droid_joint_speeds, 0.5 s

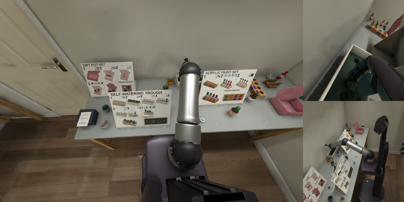R joints 11 70 -12 52 -36 43 105, 720 -292 868, 21 -2 -98, -1 -100 2, 1, tips 15 38 124, 24 55 125, 6 55 125, -10 43 56, -22 42 51. Torso joints 716. Base. Camera 14 148 1589, 54 -4 -84, -6 -100 0

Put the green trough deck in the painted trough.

[-0.01, 0.02, -0.01, 0.00, 0.00, -0.02, 0.02, 1.00, 0.000, 0.000, 0.000, 0.000, 0.000, 0.000, 0.000, 0.000, 0.000, 0.000, 0.000, 0.000, 0.000, 0.000, 0.000, 0.000, 0.000, 0.000, 0.000]
